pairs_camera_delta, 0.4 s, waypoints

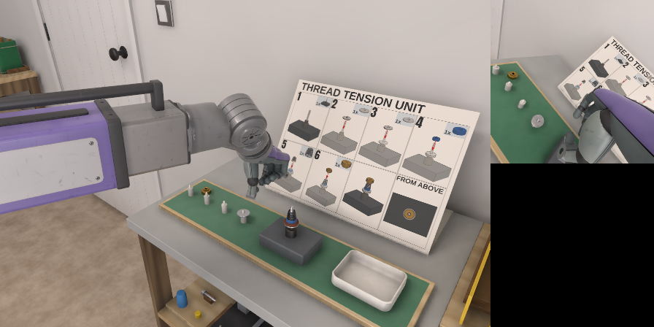R 32 56 763, 2 88 48, 44 -44 78, 11, tips 17 27 104, 17 69 105, 7 36 87, -9 32 78, -18 32 70. Base. Camera 531, -3 -88 -48

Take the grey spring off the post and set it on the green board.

position x=+64 y=+27 z=-47 rotation rx=+0.1 ry=+12.3 rz=+6.5 grip=+1 thumb thumb_x=+0 thumb_y=+0 thumb_z=+0 index index_x=+0 index_y=+0 index_z=+0 ring ring_x=+0 ring_y=-1 ring_z=-1 little little_x=+0 little_y=+0 little_z=+0 | base forward=+0 left=+0 turn_left=+0.0
